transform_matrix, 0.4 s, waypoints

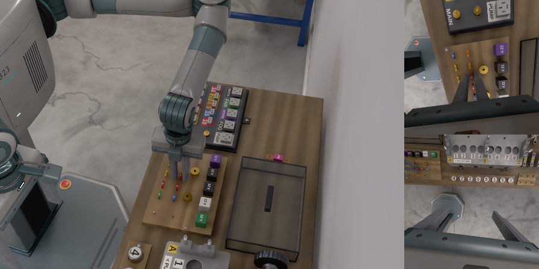R 382 -366 315, 0 0 -100, 0 -100 0, 128. L 510 20 15, 0 0 -100, 99 11 0, 17. Camera 798 -664 1085, -20 60 -77, 95 32 0
right matrix: 1.000 0.000 -0.002 0.382 0.000 -1.000 0.001 -0.366 -0.002 -0.001 -1.000 0.315; gripper: 0.128
left matrix: -0.109 0.994 -0.004 0.510 0.994 0.109 -0.004 0.020 -0.004 -0.005 -1.000 0.015; gripper: 0.017

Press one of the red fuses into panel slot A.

right matrix: 1.000 -0.001 -0.001 0.382 -0.001 -1.000 0.000 -0.366 -0.001 0.000 -1.000 0.315
left matrix: -0.109 0.994 -0.004 0.510 0.994 0.109 -0.005 0.021 -0.004 -0.005 -1.000 0.016; gripper: 0.000
